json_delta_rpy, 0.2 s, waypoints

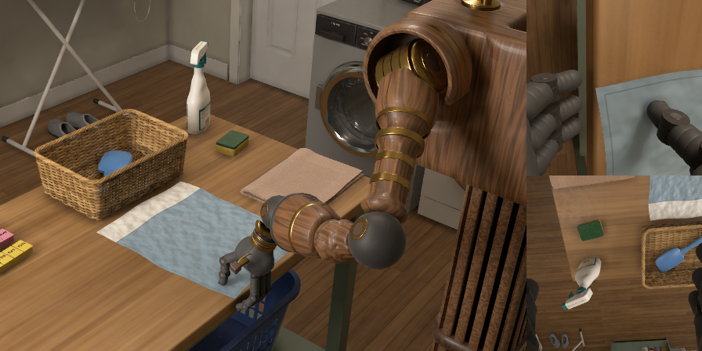R 672 31 544, 0 0 -100, 0 100 0, 126, tips 0 -75 145, 23 74 147, 0 74 147, -23 74 147. L 317 444 5, 31 19 -93, 95 -4 31, 55, tips 0 37 145, 23 -35 147, 0 -35 147, -23 -35 147. Camera -537 1539 1129, 51 -70 -51, -79 -61 5

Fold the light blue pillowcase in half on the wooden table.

{"right": {"position": {"x": 0.5, "y": 0.3, "z": -0.2}}, "left": {"position": {"x": -3.4, "y": 0.5, "z": -0.5}, "rotation": {"roll": 0.0, "pitch": 0.3, "yaw": 0.0}, "grip": 0.38, "thumb": {"thumb_x": 0.0, "thumb_y": -4.2, "thumb_z": -0.5}, "index": {"index_x": 0.0, "index_y": 3.9, "index_z": -0.1}, "middle": {"middle_x": 0.0, "middle_y": 4.4, "middle_z": -0.1}, "ring": {"ring_x": 0.0, "ring_y": 3.9, "ring_z": -0.1}}}
